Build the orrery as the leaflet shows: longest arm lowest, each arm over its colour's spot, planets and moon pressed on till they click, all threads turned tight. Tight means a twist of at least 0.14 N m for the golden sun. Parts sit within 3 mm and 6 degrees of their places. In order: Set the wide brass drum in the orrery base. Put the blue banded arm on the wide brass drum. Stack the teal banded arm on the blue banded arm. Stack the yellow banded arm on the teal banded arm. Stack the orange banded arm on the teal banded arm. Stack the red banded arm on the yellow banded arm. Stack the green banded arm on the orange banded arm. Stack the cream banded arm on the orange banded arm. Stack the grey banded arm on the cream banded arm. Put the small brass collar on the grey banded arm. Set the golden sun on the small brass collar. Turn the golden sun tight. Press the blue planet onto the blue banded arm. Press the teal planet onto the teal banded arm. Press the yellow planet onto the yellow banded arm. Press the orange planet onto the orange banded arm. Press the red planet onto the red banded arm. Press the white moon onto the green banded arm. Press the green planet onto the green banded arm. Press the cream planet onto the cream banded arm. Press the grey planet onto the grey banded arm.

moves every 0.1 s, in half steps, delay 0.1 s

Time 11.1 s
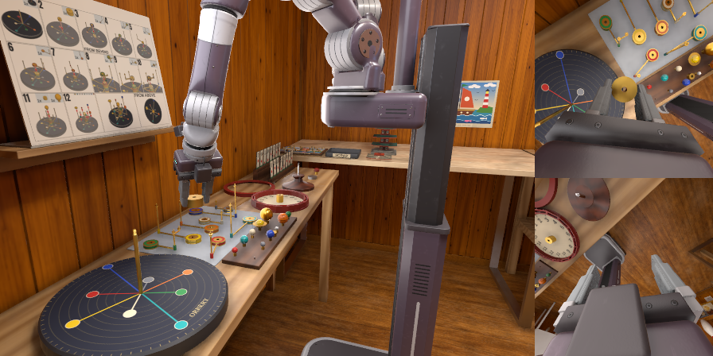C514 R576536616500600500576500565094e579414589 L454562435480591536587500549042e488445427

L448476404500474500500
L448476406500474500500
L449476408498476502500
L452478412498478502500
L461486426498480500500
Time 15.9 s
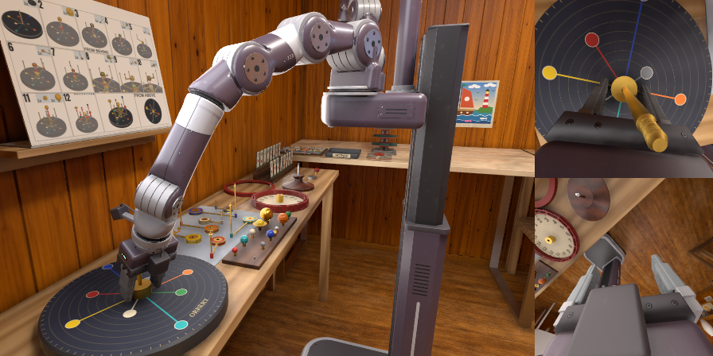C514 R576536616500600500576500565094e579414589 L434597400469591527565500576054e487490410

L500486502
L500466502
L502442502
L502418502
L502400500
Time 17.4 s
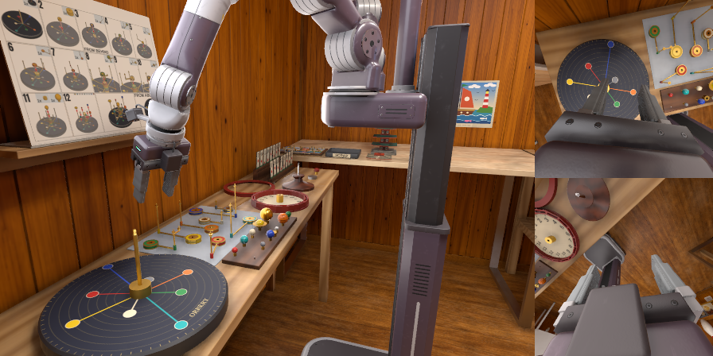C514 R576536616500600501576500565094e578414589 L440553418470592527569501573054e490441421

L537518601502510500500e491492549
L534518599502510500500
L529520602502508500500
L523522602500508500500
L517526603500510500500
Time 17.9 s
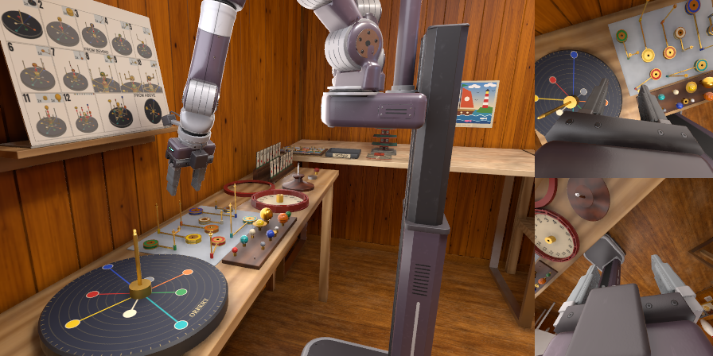C514 R576536616500600500576500565094e578414589 L449558445473591530574500567054e488440435

L510528602502510500500
L506530601502510502500
L500532600502510502503
L494534599502508502500
L489536598502508500500
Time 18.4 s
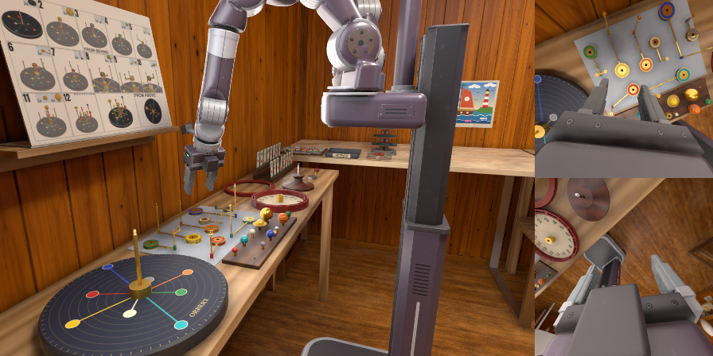C514 R576536616500600500576500565094e578414589 L451566473476592532580500560056e487447455

L485538597502508500500
L481540596502508502500
L478540594502508502500
L474540593502508502503
L470542592500508502500
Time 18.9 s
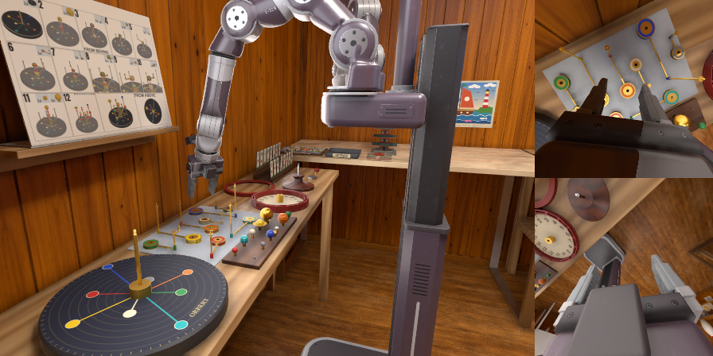C514 R576536616500600500576500565094e578414589 L447578499479592534584500554057e483459473

L468542592500508502503
L467542590502508502500
L467542588502508502500
L466542586502508502500
L470536575502506502500
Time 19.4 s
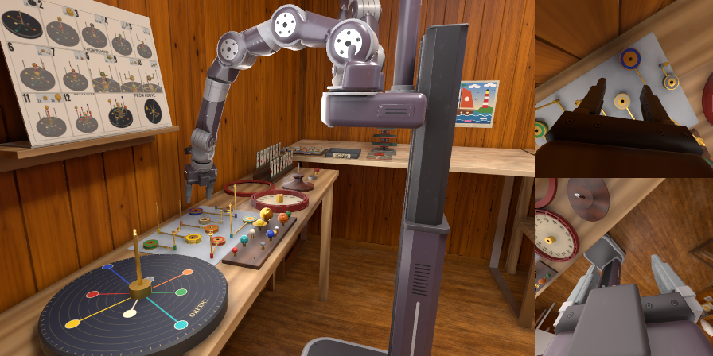C514 R576536616500600500576500565094e579414589 L439590524482592535588500547061e478475490

L477526558502504502500
L485514536502502502503
hold
L496500501
hold
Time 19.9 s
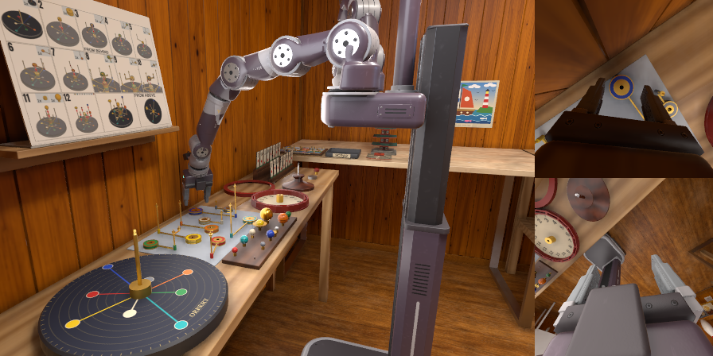C514 R576536616500600500576500565094e579414589 L435597538483592536590500543064e480487496

hold
hold
hold
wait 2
L501498494
L500498492
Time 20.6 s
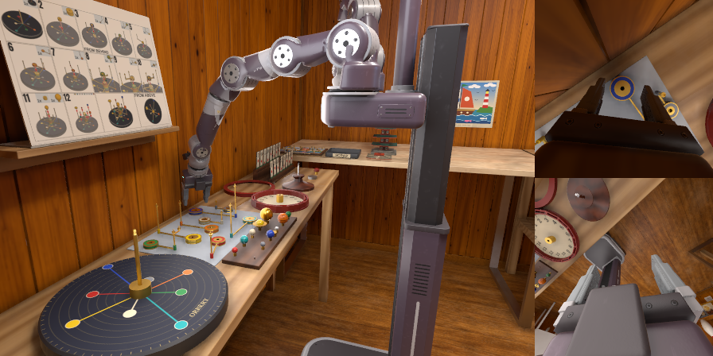C514 R576536616500600500576500565094e579414589 L434597538482591537590500543064e480488496

hold
hold
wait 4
L502514500
L504528499
L504534499
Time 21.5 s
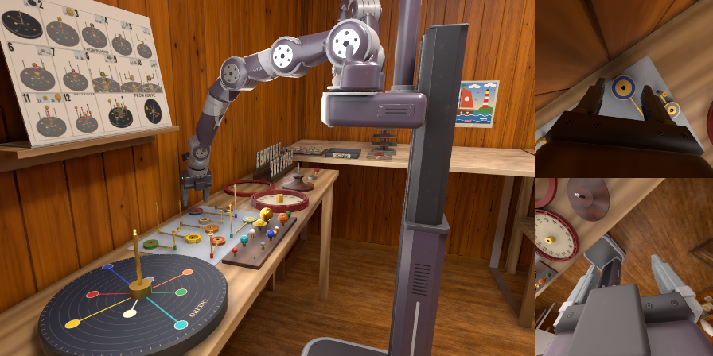C514 R576536616500600500576500565094e579414589 L434598537482591537590500544064e480489495

L502532498
L502520498
L502508498
hold
hold
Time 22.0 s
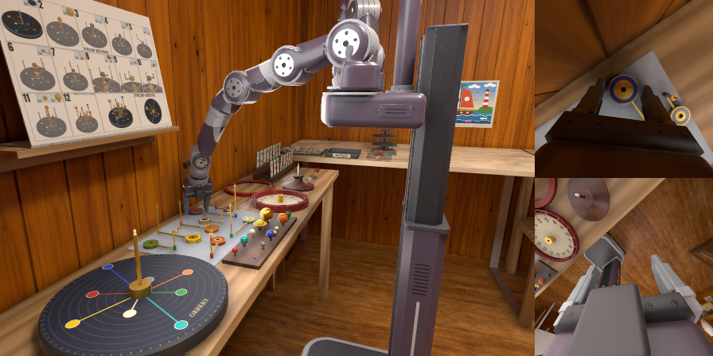C514 R576536616500600500576500565094e579414589 L435605537483591537590500543064e482497494

L500496498
L500498498500500502460
L500498498500500502460
L502498498500500500460
hold
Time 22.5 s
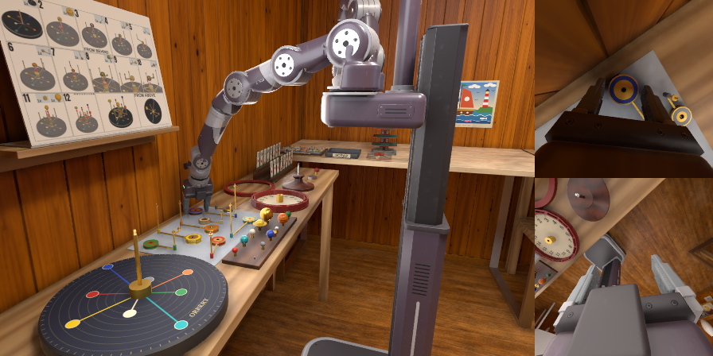C514 R576536616500600500576500565094e579414589 L434605537482591537590501543064e482497494

L502498498500500500460
L502498498500500500490
L502494498500500500490
L504482497500500500490
L507468496500504500500
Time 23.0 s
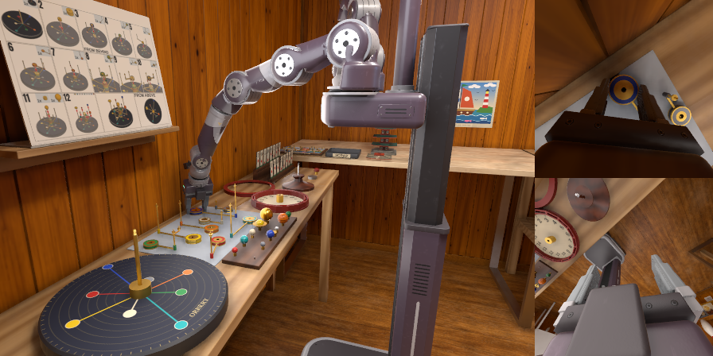C514 R576536616500600500576500565094e579414589 L434604537482591536590500544050e482497494

L527458491498514498500
L546452485495524497500
L562448483493532497500
L570446482493536497500
L571444479491538496500
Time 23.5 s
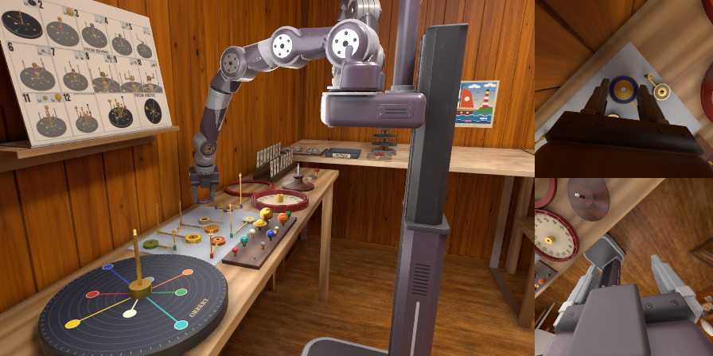C514 R576536616500600500576500565094e579414589 L444593535489593536597501525050e480481496

L571444479491538496500
L565450477493538497500
L558454472494538499500
L546460464494538499500
L537466460496538499500
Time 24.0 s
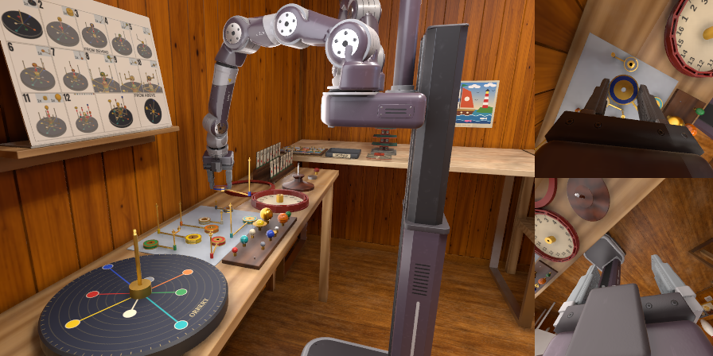C514 R576536616500600500576500565094e579414589 L460579529502595531600501490050e482462497

L528472456498538498500
L521476451498538498500
L514480446498538498500
L507482444500540500500
L502486440500540500500
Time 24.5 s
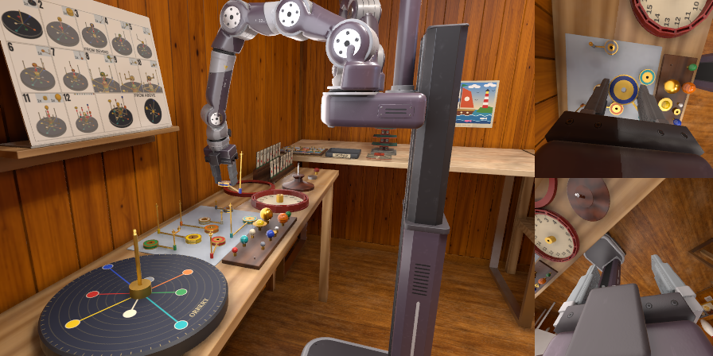C514 R576536616500600500576500565094e579414589 L465573517513596527590500456050e481453491

L498490437500538498500
L495492436500538498500
L493492436500538498500
L493490436500538498500
L493490436500538500500
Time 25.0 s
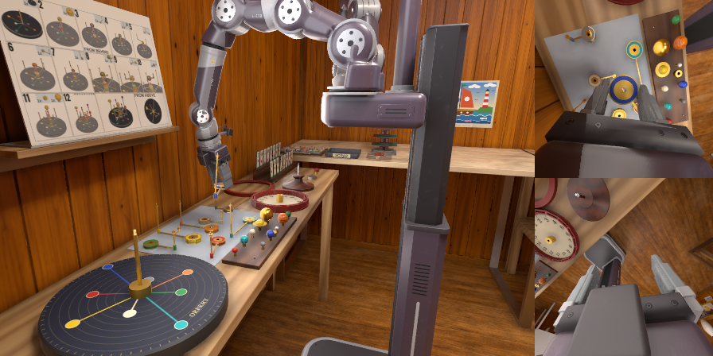C514 R576536616500600500576500565094e579414589 L464571501522595521568500427050e477452481

L493490436500538500500
L493490436500538498500
L493490436500538498500
L493492434500538498500
L493492434500540498500
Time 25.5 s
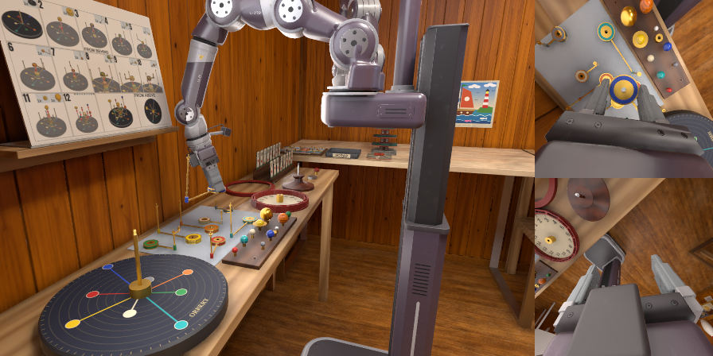C514 R576536616500600500576500565094e579414589 L462569485530595513539501408050e475451472

L493490436498540498500
L493490436498538498500
L491490435498538498500
L493490434500538498500
L493490434500538498500
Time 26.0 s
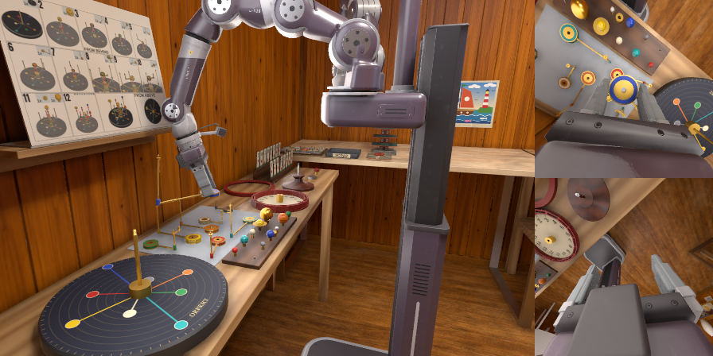C514 R576536616500600500576500565094e579414589 L460566468534594502504501400050e473451464

L491490436498538498500
L491490436498540498500
L491490435498540498500
L491490435498538498500
L491490435498538498500
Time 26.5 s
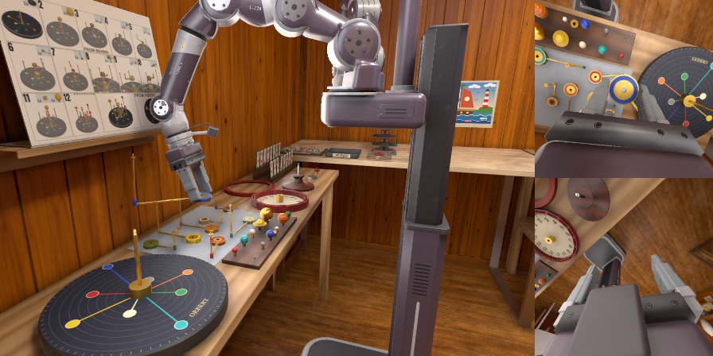C514 R576536616500600500576500565094e579414589 L457564451534593490468501405050e473451457

L489490435498538500500
L489490435498538500500
L491490436496538499500
L491490436496540499500
L489488437498540498500
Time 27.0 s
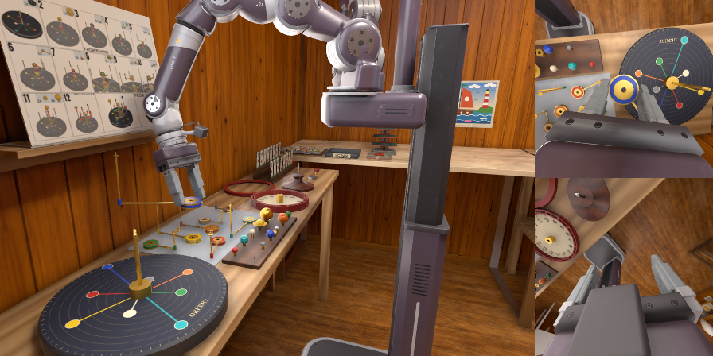C514 R576536616500600500576500565094e579414589 L454562434529593477437501422050e473450451

L489488437498538500500
L487490437496538501500
L489490437496538499500
L487488437498538498500
L485488438498538500500
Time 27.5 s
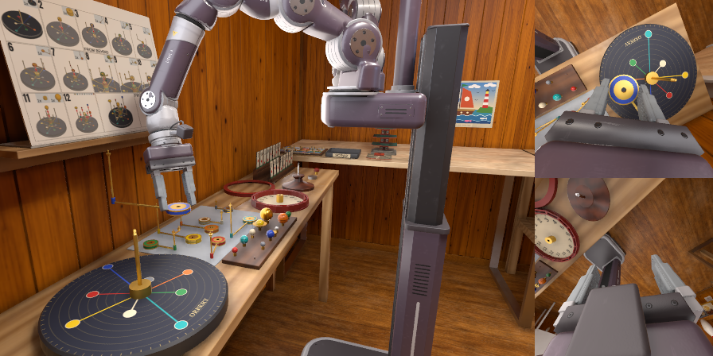C514 R576536616500600500576500565094e579414589 L451560417520592467414501450050e475448444

L483490438496538501500
L482490440496540501500
L474490444496538501500
L464494452496536501500
L454498462498532502500
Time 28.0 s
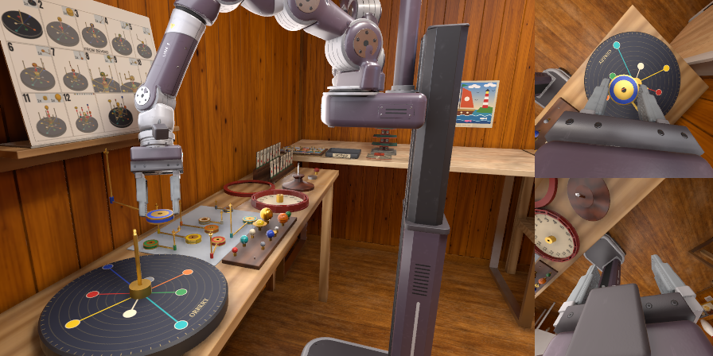C514 R576536616500600500576500565094e579414589 L445559402508592461402501483050e477447436

L450502484498522502500
L455504499
L473502506
L493498504500502502500
hold
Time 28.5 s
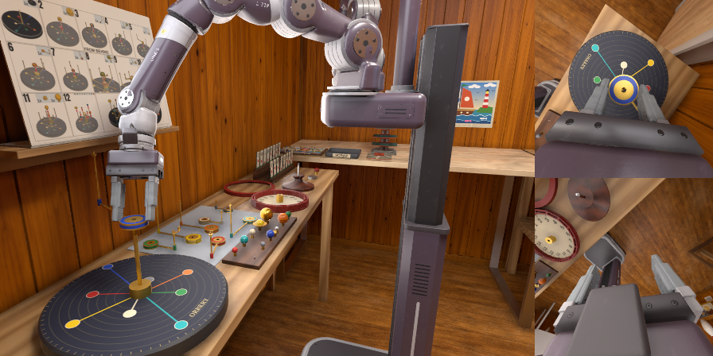C514 R576536616500600500576500565094e579414589 L434560399502591459400501496050e475453435

hold
L502496500
hold
hold
L500496502
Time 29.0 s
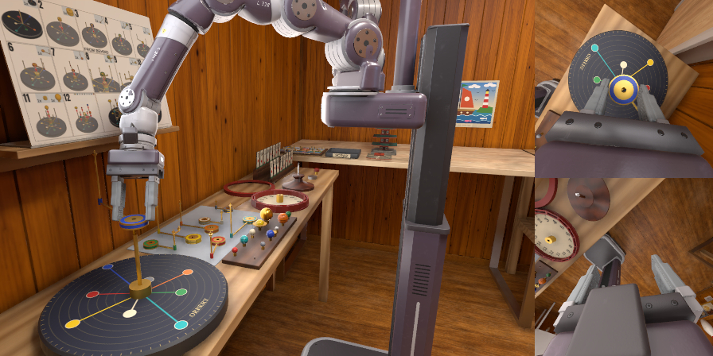C514 R576536616500600500576500565094e579414589 L435560399502591459400500496050e475453435

L500496502
hold
hold
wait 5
L504496501
hold
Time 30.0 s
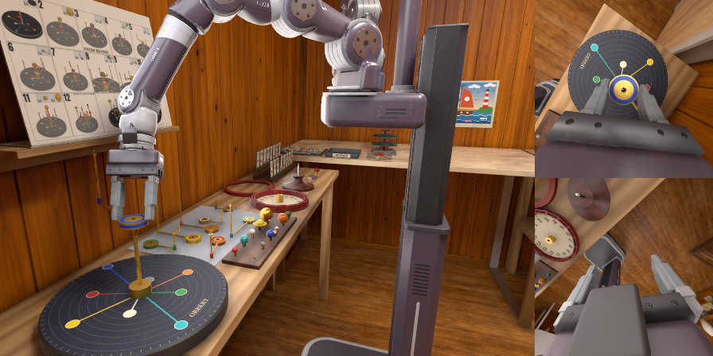C514 R576536616500600500576500565094e579414589 L434560399502591459400500496050e475453435

hold
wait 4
L504506497
L504516497
L502518498
L500516500
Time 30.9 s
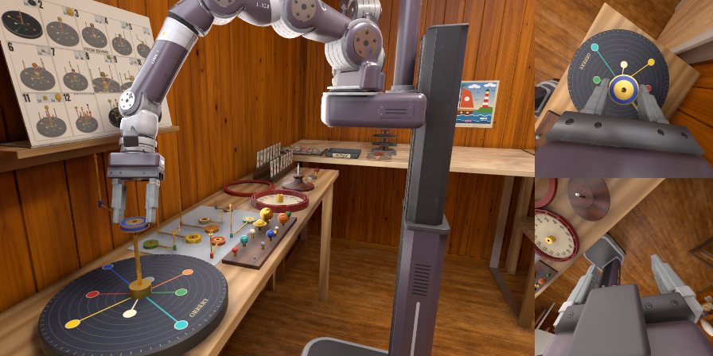C514 R576536616500600500576500565094e579414589 L435562399502591460400500496050e475454434

L502518500
L502524500
L502540500
L502558502
L502574502
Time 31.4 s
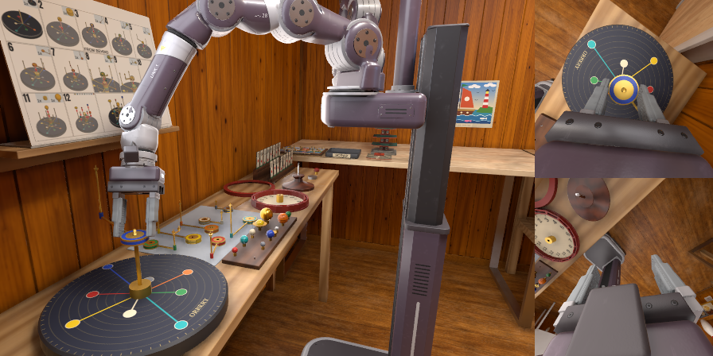C514 R576536616500600500576500565094e579414589 L435570399502591460400500496050e473461434

L502580500
L502570500
L502554502
L502536502
L502520500
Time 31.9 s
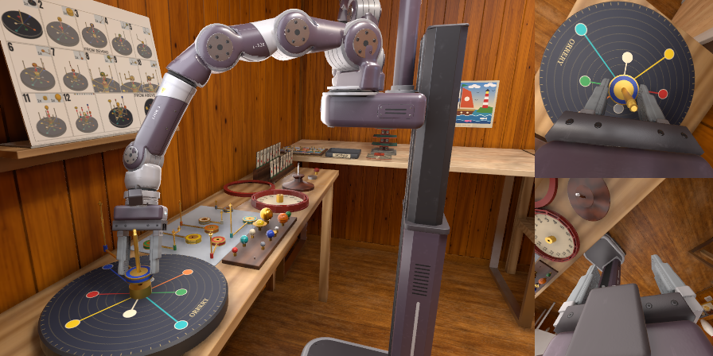C514 R576536616500600500576500565094e579414589 L435589399502591459400500496050e472480434

L502508500
hold
hold
hold
L502502502500500500512
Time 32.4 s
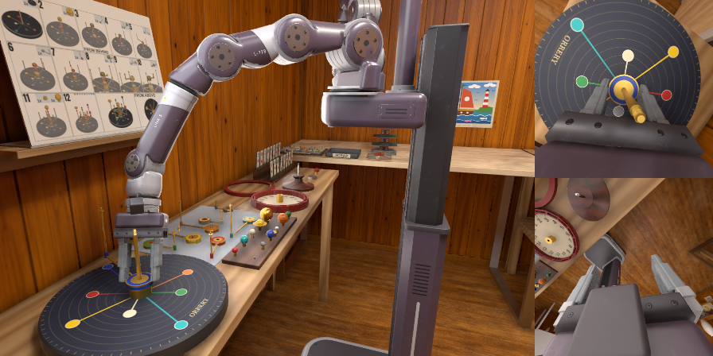C514 R576536616500600500576500565094e579414589 L435592399502591459400500496050e473483434

hold
hold
hold
L504486499
L504466499
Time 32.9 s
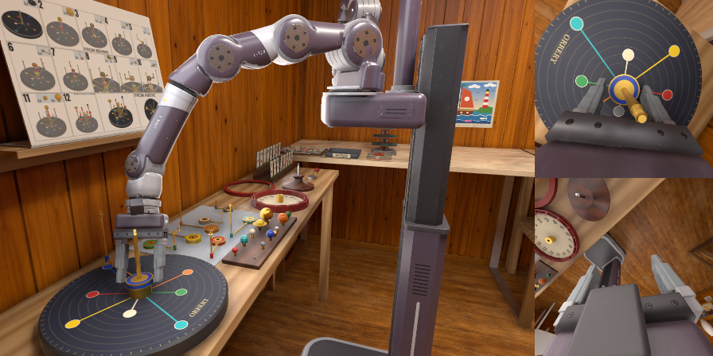C514 R576536616500600500576500565094e579414589 L435592399502591459400500496062e473484434

L502440500
L502414500
L503400504500498500500
L506394509500492500500
L514408520502482498500
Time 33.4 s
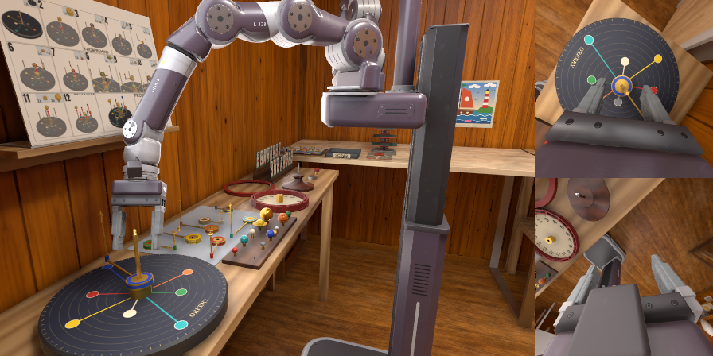C514 R576536616500600500576500565094e579414589 L435572399501591459400499495062e473466434

L520434531502470498500
L524460538500464498500
L527480542500462498500
L527494543502460500500
L525502544502460500500
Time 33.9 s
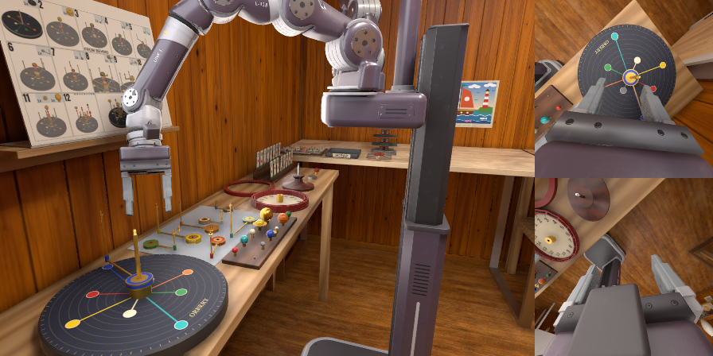C514 R576536616500600500576500565094e579414589 L440560409513591461406500467062e474452440

L525506544502462500500
L525508544500462500500
L525510544500462498500
L525510544502462498500
L525510544502462500500
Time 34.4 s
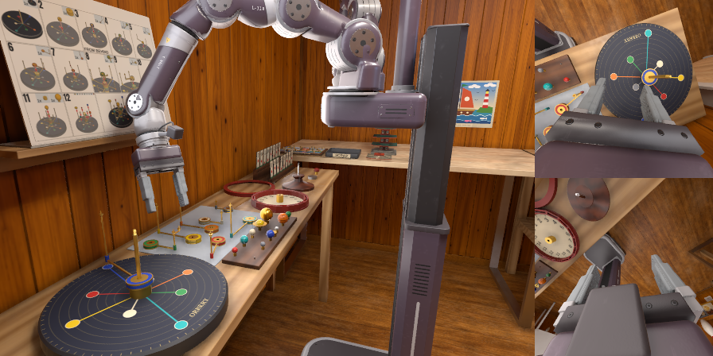C514 R576536616500600500576500565094e579414589 L446562421527591468424500435062e473454445

L525510542502462500500
L525510544502462500500
Re500500498 L523510544500462500500e492502510
L523510544500462500500
L523510544502462500500
